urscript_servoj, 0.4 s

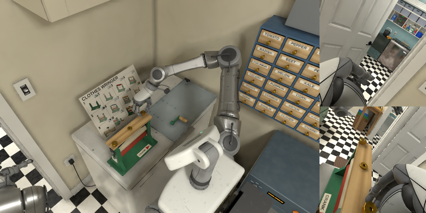R joints 122 77 -125 109 -31 40 126, 532 -167 246, -1 0 -100, 28 96 0, 21, tips 15 31 134, 26 69 135, 7 68 135, -11 47 60. L joints 31 52 22 129 52 -94 98, 606 421 376, 62 -65 -44, -69 -72 7, 104, tips 9 10 133, 25 -112 135, 6 -113 135, -11 -113 131. Torso joints 678. Base. Camera -74 335 1124, 47 -49 -73, -71 -70 1
servoj([2.1298, 1.3359, -2.1888, 1.9070, -0.5480, 0.6917, 2.1917]) # right
rq_move(203) # right
set_thumb([0.015, 0.031, 0.134]) # right
set_index([0.026, 0.069, 0.135]) # right
set_middle([0.007, 0.068, 0.135]) # right
set_ring([-0.011, 0.047, 0.060]) # right
servoj([0.5370, 0.9020, 0.3842, 2.2503, 0.8994, -1.6325, 1.7173]) # left
rq_move(0) # left
set_thumb([0.009, 0.010, 0.133]) # left
set_index([0.025, -0.112, 0.135]) # left
set_middle([0.006, -0.113, 0.135]) # left
set_ring([-0.011, -0.113, 0.131]) # left
set_torso([0.678])
set_base([0.000, 0.000, 0.0000])

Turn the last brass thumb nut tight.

servoj([1.9597, 1.2416, -2.0045, 1.7236, -0.4399, 1.0669, 1.6851]) # right
rq_move(191) # right
set_thumb([0.015, 0.028, 0.134]) # right
set_index([0.026, 0.073, 0.135]) # right
set_middle([0.007, 0.071, 0.135]) # right
set_ring([-0.011, 0.046, 0.061]) # right
servoj([0.5370, 0.9014, 0.3833, 2.2483, 0.8986, -1.6313, 1.7161]) # left
set_base([0.000, 0.000, -0.0002])
